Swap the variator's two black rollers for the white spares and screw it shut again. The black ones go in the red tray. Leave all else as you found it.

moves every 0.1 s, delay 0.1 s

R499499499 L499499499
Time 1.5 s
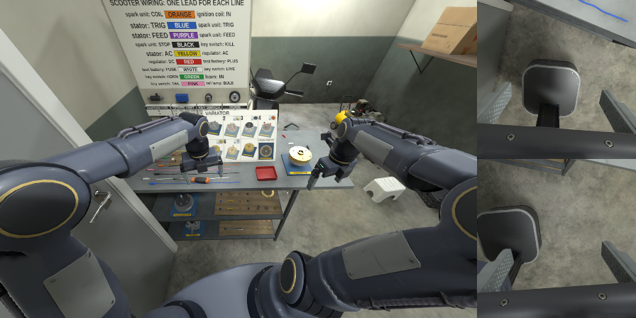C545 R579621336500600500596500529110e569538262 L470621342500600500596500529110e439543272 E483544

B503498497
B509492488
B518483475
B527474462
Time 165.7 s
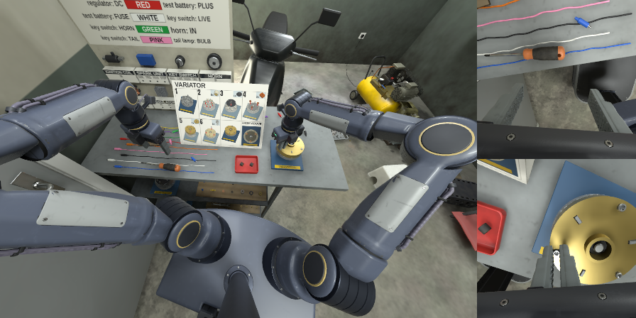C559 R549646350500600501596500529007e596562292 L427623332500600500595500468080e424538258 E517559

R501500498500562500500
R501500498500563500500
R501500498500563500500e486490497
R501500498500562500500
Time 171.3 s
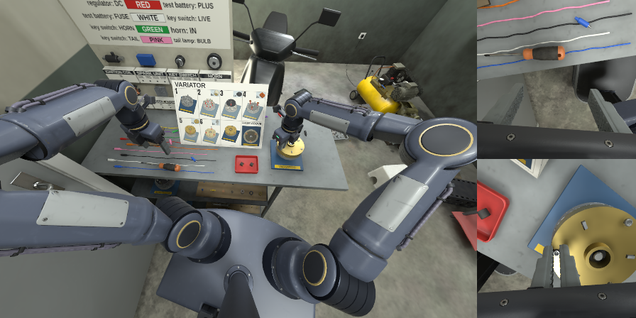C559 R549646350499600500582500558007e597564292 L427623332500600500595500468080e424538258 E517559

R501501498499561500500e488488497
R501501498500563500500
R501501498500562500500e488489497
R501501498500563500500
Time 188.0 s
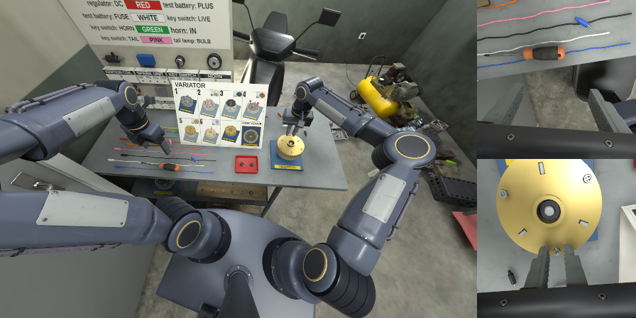C559 R562646369500600500401500514017e603584302 L427623332500600500595500468080e423538258 E517559

R500500499
R500499499500500500500
hold
hold
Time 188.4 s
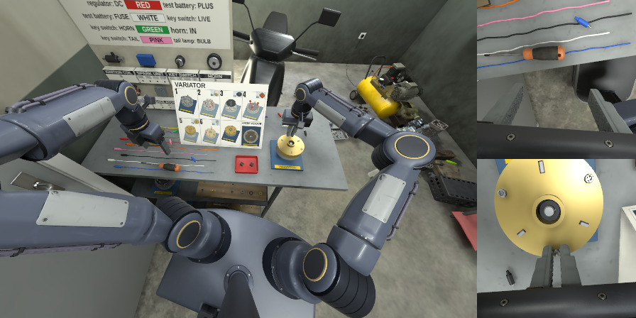C559 R562646369500600500401500513008e603585302 L427623332500600500595500468080e423538258 E517559

hold
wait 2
R501500499500525500500e500499499
R501500499500550500500
R501500499500561500500
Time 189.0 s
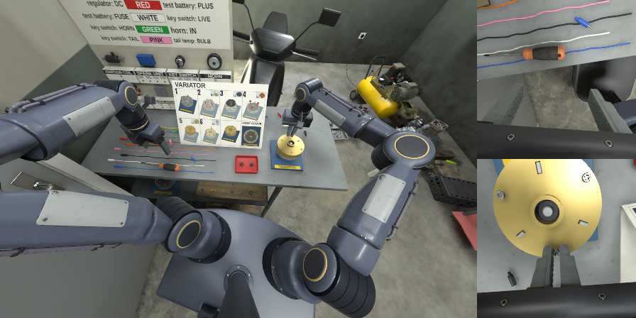C559 R562646369500600500403500526008e603585302 L427623332500600500595500468080e423538258 E517559

R501500499500562500500e497492498
R501500499500563500500
R501500499500563500500
R501500499500562500500e495491499
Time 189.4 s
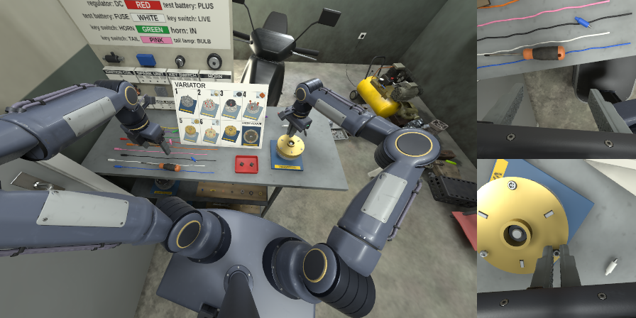C559 R562646369499600500449500586008e602581301 L427623332500600500595500468080e424538258 E517559

R501500499500562500500
R501500499500562500500e494492500
R501500498500562500500
R501500498500562500500
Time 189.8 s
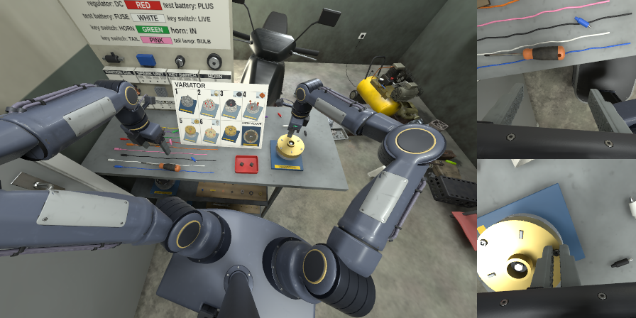C559 R562646369499600500546500589008e599577300 L427623332500600500595500468080e424538258 E517559

R501500498499563500500e492491500
R501500498499562500500
R501500498499563500500
R501500498500562500500e492492499
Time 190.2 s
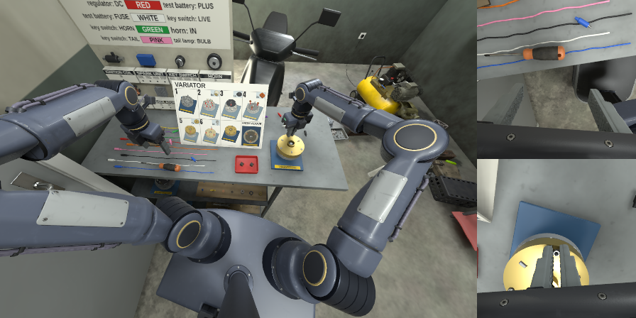C559 R562646369500600500595500530008e596572300 L427623332500600500595500468080e424538258 E517559

R501500498500562500500
R501500498500563500500
R501500498500563500500
R501500498499561500500e491492500
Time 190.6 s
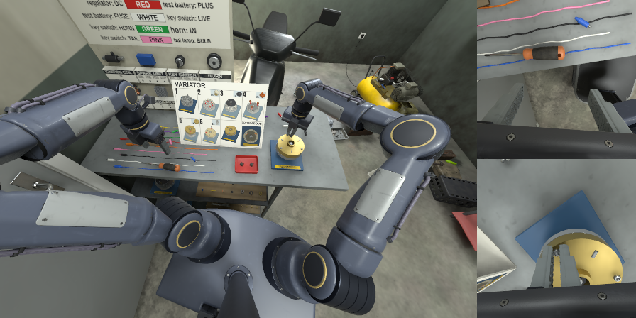C559 R562646369500600500583501444008e592568299 L427623332500600500595500468080e423538258 E517559

R501500498499562500500
R501500498500563500500
R501500498500560500510e489493499
R501500499500537500508
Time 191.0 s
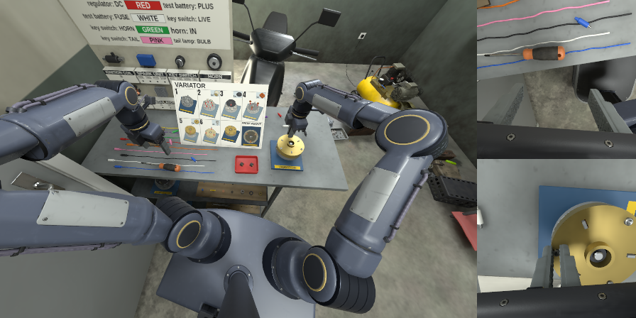C559 R562647369500600500497500400008e588564298 L427623332500600500595500468080e424538258 E517559

R501500499500514500500
hold
hold
hold
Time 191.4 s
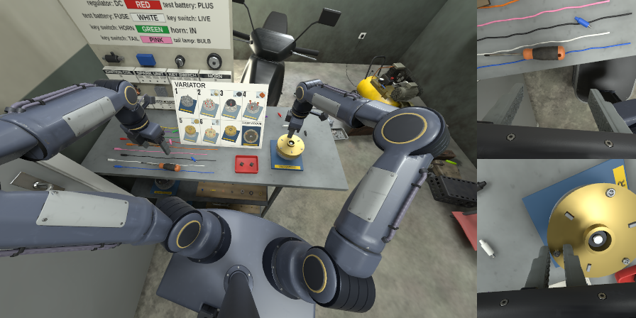C559 R562646369499600500464500407016e586563298 L427623332500600500595500468080e423538258 E517559

R500499498500496500500
R500498498500476500500
R500497499500454500500
R500498499500442500500
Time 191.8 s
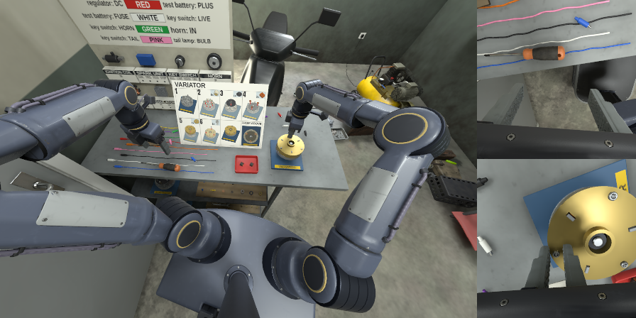C559 R562646369500600500476500403016e587563298 L427623332500600500595500468080e423538258 E517559

R500499499500441500500e512510502
R500499499500440500500
R501499499500440500500
R500499499501441500500e510511502
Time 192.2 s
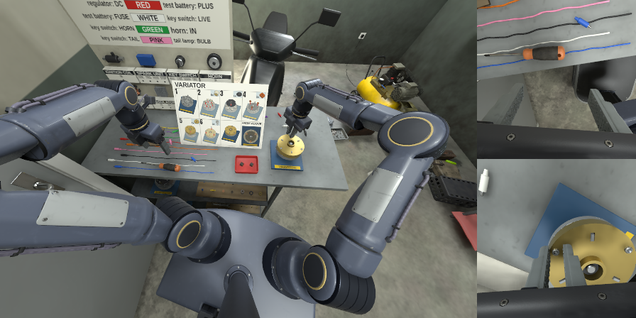C559 R562646369500600500557500418016e591567299 L427623332500600500595500468080e423538258 E517559

R500500499500441500500
R500500499500440500500
R501499499500439500500
R500499498500441500500e509511502
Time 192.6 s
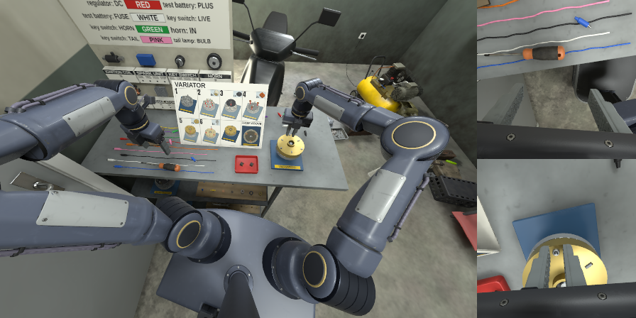C559 R562646369500600500598500479016e595571299 L427623332500600500595500468080e423538258 E517559

R500499499500441500500
R500500499501440500500
R501500499501439500500e507511502
R500499498500440500500
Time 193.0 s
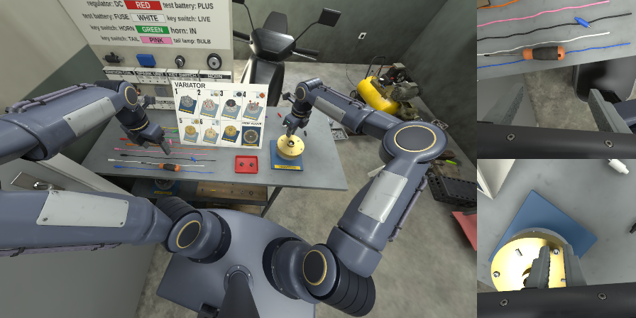C559 R562646369500600500580500560016e598575300 L427623332500600500595500468080e423538258 E517559

R500499499500440500500
R500499499500440500500e505511503
R500499499501440500500
R501500499501439500500
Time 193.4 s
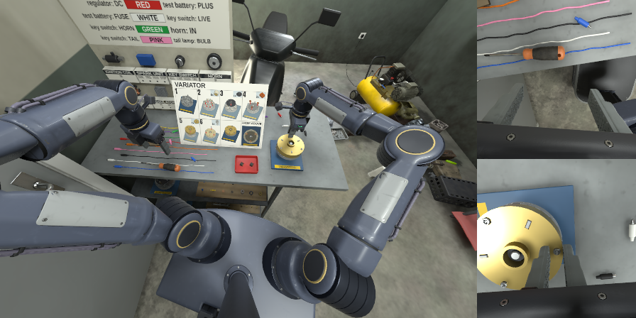C559 R562646369500600500496500600016e601579301 L427623332500600500595500468080e423538258 E517559

R501501499500440499500e504511502
R500501499500440499500
R500500499500445500484
R500499499500465500500
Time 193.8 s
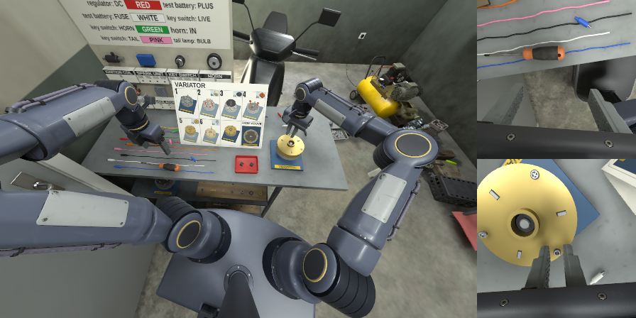C559 R562646369500600500427500569016e602583302 L427623332500600500595500468080e423538258 E517559

hold
R500499499
hold
R501500499500500500500
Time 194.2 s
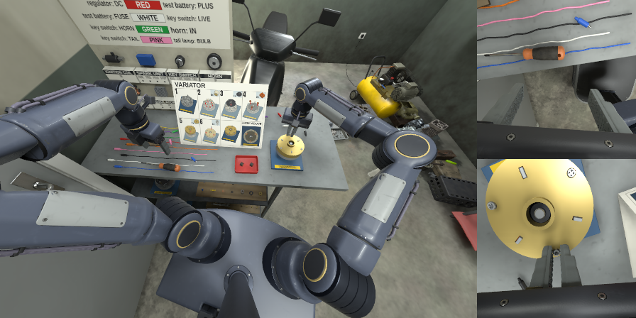C559 R562646369500600500406500534008e603584302 L427623332500600500595500468080e423538258 E517559

hold
hold
R501500499500525500500e500500500
R501500499500550500500
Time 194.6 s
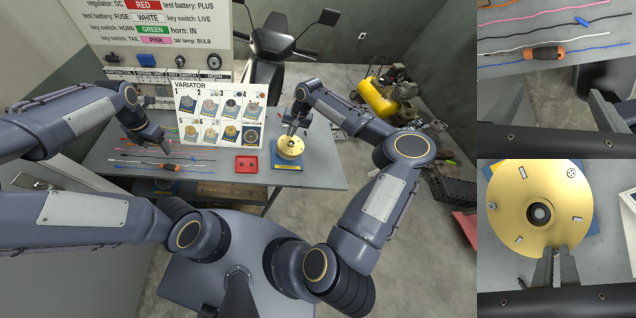C559 R562646369500600500406500533007e603584302 L427623332500600500595500468080e423538258 E517559

R501500499500561500500
R501500499500563500500e497492498
R501500498500563500500
R501500498500563500500
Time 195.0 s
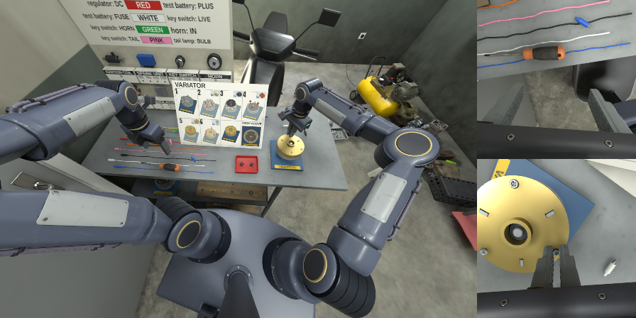C559 R562646369500600500457500590007e602581301 L427623332500600500595500468080e424538258 E517559

R501500499500563500500e494491499
R501500499500562499500
R501500499500563500500
R501500499500562500500e494491499
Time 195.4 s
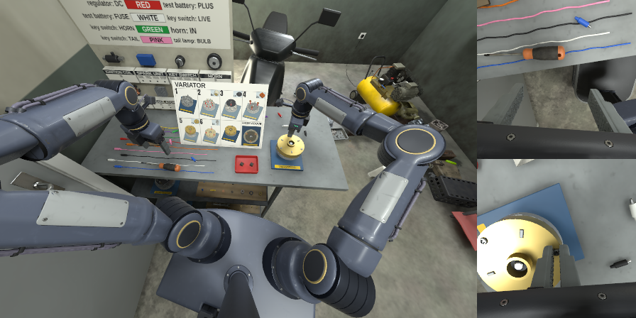C559 R562646369499600500534500594007e599577300 L427623332500600500595500468080e423538258 E517559

R501500499500563500500
R501500499499562500500
R501500499500563500500e492491499
R501500499500562500500
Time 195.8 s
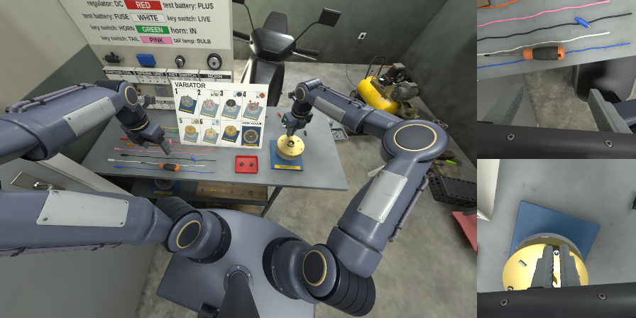C559 R562646369500600500598500521007e596572300 L427623332500600500595500468080e424538258 E517559

R501500499500563500500
R501501499500564500500
R501501499500563500500e491491499
R501501499500563500500
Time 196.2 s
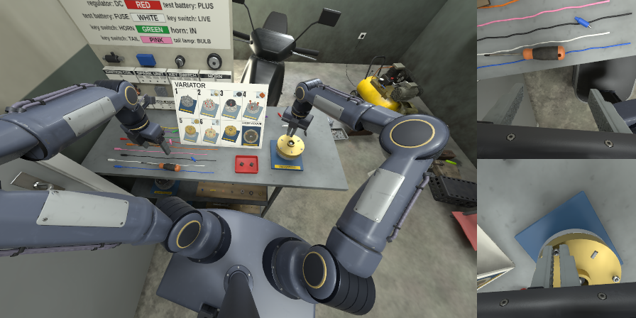C559 R562646369500600500578500437007e592568299 L427623332500600500595500468080e424538258 E517559

R501501498500562500500
R501501498500563500500e489492499
R501501498500562500500
R501501498500558500510
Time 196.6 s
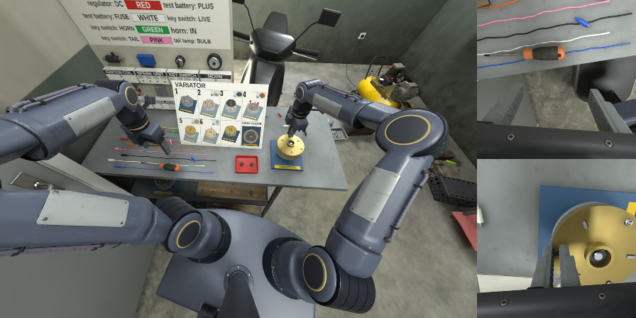C559 R562646369499600500498500400007e588564298 L427623332500600500595500468080e424538258 E517559

R501501499500538499509
hold
R501501499500502500500
hold
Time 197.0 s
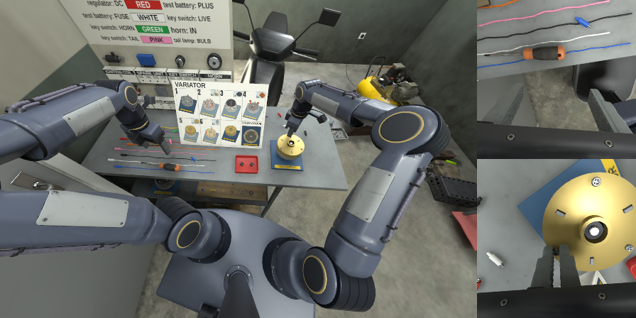C559 R562646369500600500446500416007e585561298 L427623332500600500595500468080e424538258 E517559

hold
hold
hold
R500498498500496500500
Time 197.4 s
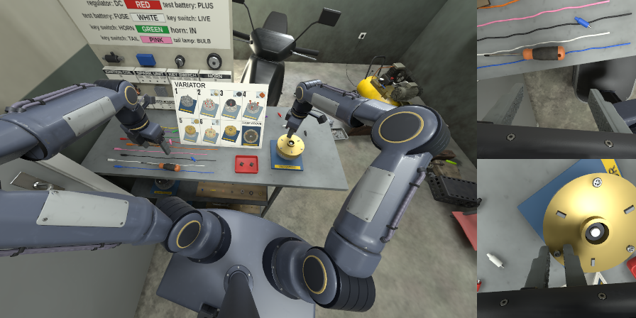C559 R562647369500600500446500416016e585562298 L427623332500600500595500468080e423538258 E517559

R500498498500476500500e508505501
R500497499500454500500
R500498499500443500500
R500499499500441500500
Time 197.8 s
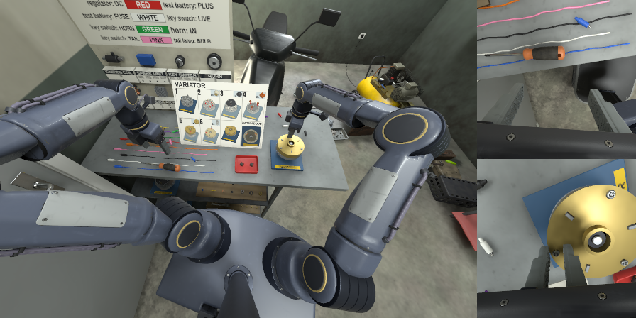C559 R562646369500600500476500403016e587563298 L427623332500600500595500468080e423538258 E517559

R500500499500439500500e512511502
R501500499500440500500
R501499499500440500500
R500499499500441500500e510511502
